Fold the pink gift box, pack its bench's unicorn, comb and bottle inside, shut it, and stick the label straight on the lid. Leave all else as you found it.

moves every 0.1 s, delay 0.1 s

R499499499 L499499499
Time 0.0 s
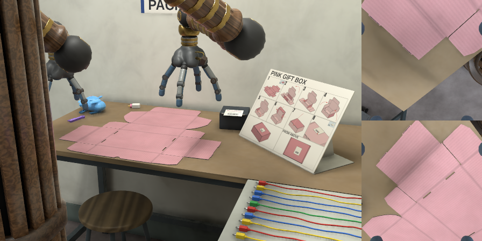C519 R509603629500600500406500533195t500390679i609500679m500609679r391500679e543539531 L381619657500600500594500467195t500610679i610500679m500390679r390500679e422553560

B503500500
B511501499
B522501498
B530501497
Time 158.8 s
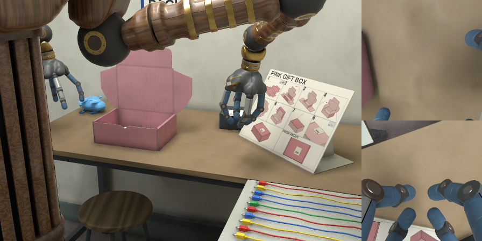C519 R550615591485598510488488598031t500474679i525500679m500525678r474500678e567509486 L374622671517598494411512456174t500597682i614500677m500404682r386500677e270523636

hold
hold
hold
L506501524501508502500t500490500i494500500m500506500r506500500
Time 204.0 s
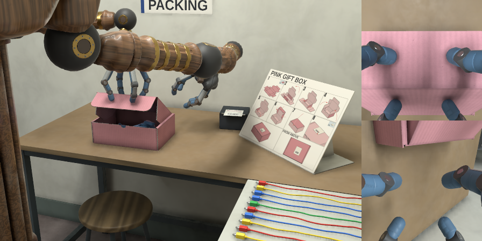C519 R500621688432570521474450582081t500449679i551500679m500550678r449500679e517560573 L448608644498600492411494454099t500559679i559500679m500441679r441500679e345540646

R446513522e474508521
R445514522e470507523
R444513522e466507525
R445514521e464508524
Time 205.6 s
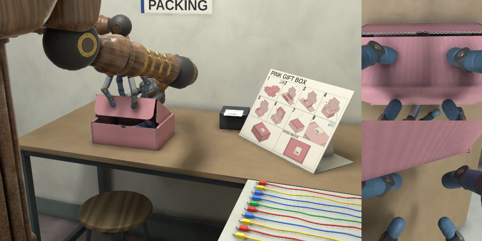C519 R448641702433571521473450582080t500450679i551500679m500550678r449500679e499572584 L449613646503599510411507455099t500559679i559500679m500441679r441500679e343539646

L498517497510500496500
Rt500498500 L497517494513500496500i498498500
L496516493513500496500t500498500e499503500
L496515492512500496500e499504500
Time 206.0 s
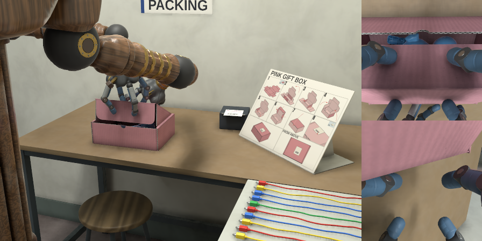C519 R448641702433571521473450582080t500450679i551500679m500550678r449500679e499572584 L449619646507597524412517456099t500560679i559500679m500441679r441500679e342540646

L496513491510500496500e499506500
L497510491506500497500e500504500
L497504493497500501500
L498499496487500505500
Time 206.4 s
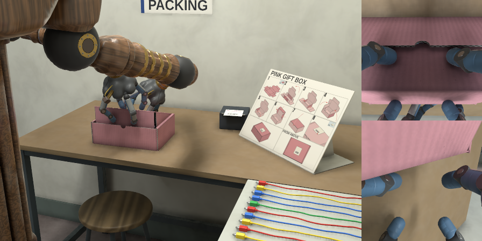C519 R447641702432571521473450582081t500449679i551500679m500550678r449500679e499572584 L448625643512592537413528459100t500559679i559500679m499440679r440499679e341541646

L499498498480500507500m503503499r503503500
L499499499477500508500i498500499m503504499
Rt500501500 L499500499477500507500i500501500r503503500
L500501498481500506500t500501500i501501500m502503500e510512497
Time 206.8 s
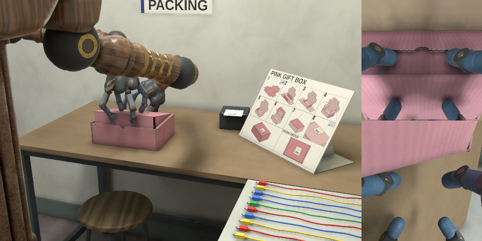C519 R448641702433571521474450582082t500448679i551500679m500550678r449500679e499572584 L447624641504599513411509454098t500558679i557499679m500440679r440499679e342544646

L499501498489500503500m500501500r503502500
L499500498496500501500m499499501
hold
hold
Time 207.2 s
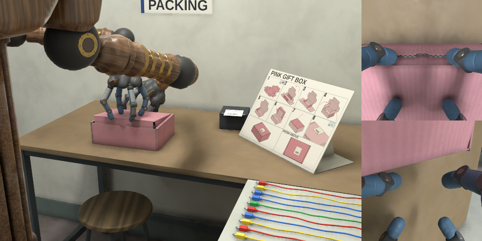C519 R448641702433571521474450583081t500449679i551500679m500550678r449500679e499572583 L447625641498600496411497454097t500559679i558500679m501442678r441500679e344547646

hold
hold
R499498499 Lr501500500
Lm499499500
hold
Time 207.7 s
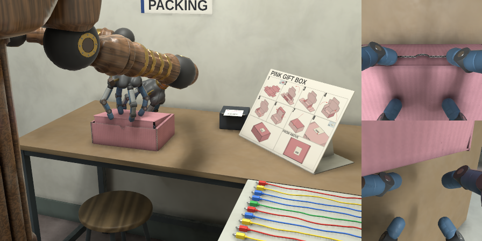C519 R448641702433571521474450583081t500449679i551500679m500550678r449500679e499572584 L447625640498600495411496454097t500559679i558500679m500442679r442501679e344547646

Lr500499500
Lm500499500
hold
L499503499498500500500m500499500
L499508498497500501500r499499500
L499511498497500501500
L499510498497500501500r499499500
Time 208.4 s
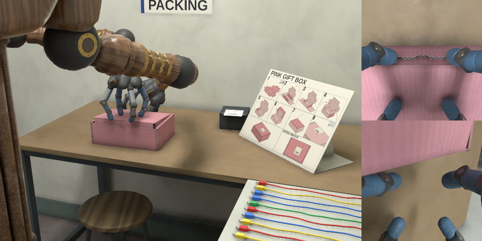C519 R448641702433571521474450583081t500449679i551500679m500550678r449500679e499572584 L447626640498600493411495454098t500559679i558500679m500441679r442500679e345548645

L499509498m501500500
L499507498
L499505499
hold
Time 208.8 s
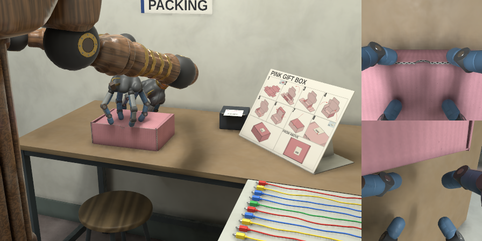C519 R448641702433571521474450583081t500449679i551500679m500550678r449500679e499572584 L447630640497600491411493454099t500559679i558500679m499441679r441500679e345551645

hold
R511477503t500501500i499500500 L498494499t500499500i499500500m501500500r500499500e503497500
R524457506500502500500t500506500i494500500m500494500r506500500 L498486499t500494500i493500500m500506500r506500500e501491501
R537454500499507499500t500512500i488500500m500489500r511500500 L499479500t500488500i488500500m500511500r511500500
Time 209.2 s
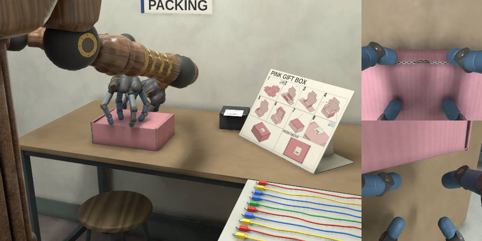C519 R449638703433571521474450583081t500449679i551500679m500550678r449500679e500570584 L447629640497600491411493454098t500559679i558500679m500441679r441500679e345550645

R543467489498513499500t500512500i488500500m500489500r511500500 L500479501499500500500t500488500i488500500m500511500r511501500
R548480480498520499500t500512500i488500500m500489500r511500500e543504460 L502481506498500500500t500488500i488500500m500511500r511500500
R550491475498524499500t500510500i488500500m500489500r511500500e544508452 L503485510497500501500t500488500i488500500m500511500r511500500
R551496473497525499500t500505500i495500500m500494500r510500500e540503451 L504489514497500501500t500488500i488501500m500511500r511500500
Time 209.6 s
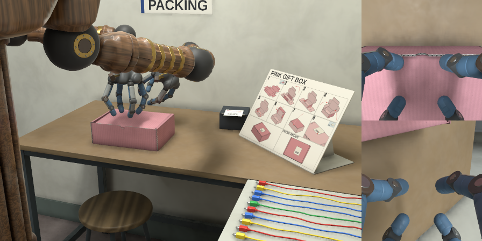C519 R468623700439573532489453587056t500463679i539500679m500539679r461500679e516565573 L447621641497599490411493454073t500545679i545499679m500452679r453500679e345546645

R550497473497525499500t500504500i495500500m500495500r505500500e535496454 L504492517497500501500t500488500i488500500m500511500r511500500
R549497473497526499500t500502499i497500499m500498499r502500499e531491456 L503495519497500501500t500493500i493500500m500512500r512500500
R550496473497526499500t500507497i490500496m500491496r507500496e527486459 L503497519497500501500t500495500i494500500m500510500r510500500
R550497472496526499500t500501500i499500500m500499500r501500500 L504498519497500501500t500497500i496500500m500505500r505500500
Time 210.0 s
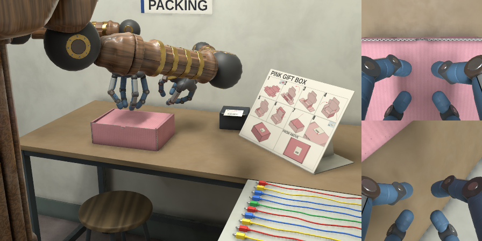C519 R492622690457575550523456587042t500470679i531500679m500532679r469500679e533563550 L449618648495599484412488455046t500531679i532500679m500465679r466500679e349545645

R551497473496526498500t500503499i494500498m500494498r506500498 L504498520497500501500i496500499m500502499r502500499
R550497473496526498500t500506498i490500496m500490496r510500496e515482471 L504498519497500501500t500493497i490500495m500508496r508500496
R550497473497526499500t500498501i503500501m500502501r498500501e512483476 L504498519498500501500t500499499i497500499m500502499r502500499
R550497473497526499500m500505503e509486480 L504497519498500501500t500497498i494500498m500506498r506500498
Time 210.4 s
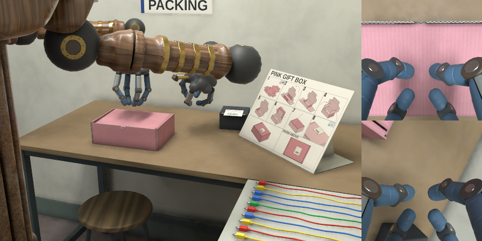C519 R515621679481579559555459573030t500475677i524500676m500525676r476500676e543555534 L451617657493597479412484456035t500527678i526500678m500472678r472500678e355545643

R550497474497526498500e507487482 L504497519497500501500t500496498i493500497m500508497r508500497
R550499474498527497500r497500502e505494485 L504498519497500501500i492500496
R547502476502526497500e504502483 L504498519498500501500t500504503i507500503m500495503r495500503
R534509483509518496500e502520476 L503498516498500501500
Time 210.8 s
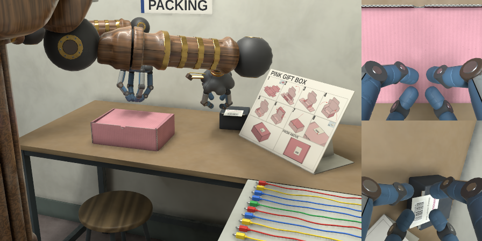C519 R539621668506581559578460548039t500471679i529500678m500529679r471500678e547550523 L453616666492596473412480457021t500522675i518500674m500481674r481500675e364544641

R517516490516510494500e497544473 L502498512498500501500
R508520494520506493500e491561469 L502499511
R504519497521503492500e485564472 L501499511499500500500
R500519500521501492500e481562476 L501498510499500501500r499500500
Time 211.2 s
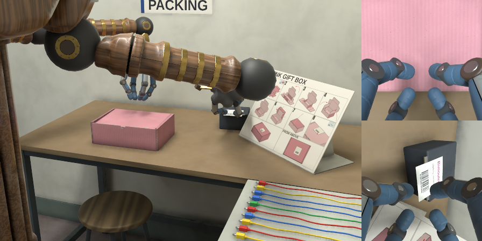C519 R551626663523566571582447522039t500471679i530500678m500529679r470500679e547565510 L455616672491595470412478457035t500528679i527500679m500473679r473500679e373544637

R497519501521500492500e475563479 L502498510499500501500
R496518500518500493500e472560484 L501499508499500500500
R496510500511500496500e480538493 L499499503
Re491516500
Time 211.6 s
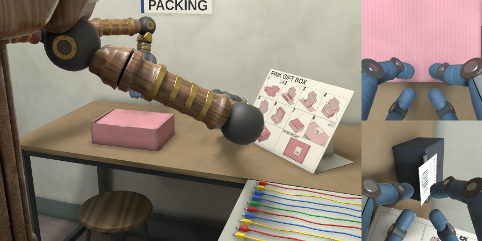C519 R552633664530541586576436504039t500470679i530500678m500529679r470500679e538589500 L457615677490594467413476458035t500528679i528500679m500473679r473500679e384543631

hold
hold
hold
hold
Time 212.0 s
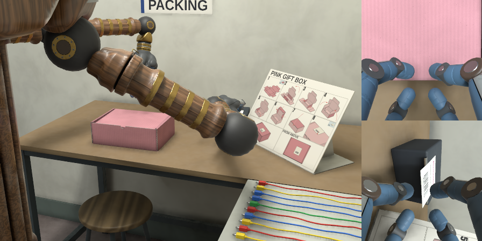C519 R551634664530537588576435502039t500470679i530500678m500529679r470500679e536593499 L456615678490594468413476458035t500528679i528500679m500473679r472500679e385543631

L497498497
L495497496
L495498497500500500500
hold
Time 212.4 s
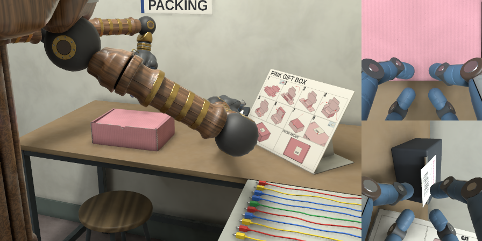C519 R551634664530537588576435502039t500470679i530500678m500529679r470500679e536593499 L456615677490594468413476458035t500528679i528500679m500473679r472500679e383543632

hold
R500503506 L498499497
R500507513
R500506517
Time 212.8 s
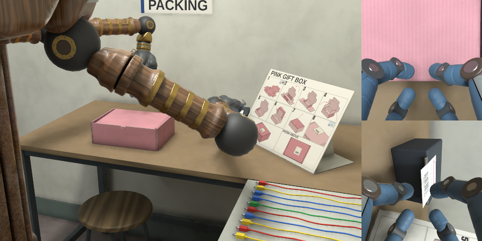C519 R551635665530537588576435502039t500470679i530500678m500529679r470500679e536594500 L456615677490594468413476458035t500528679i528500679m500473679r472500679e383543631

R501503517t500502500i498500500m500498500r503500500
R501501514t500508500i493500500m500492500r509500500
R502499510t500512500i489500500m500488500r512500500
R501498507t500510500i489500500m500489500r506500499
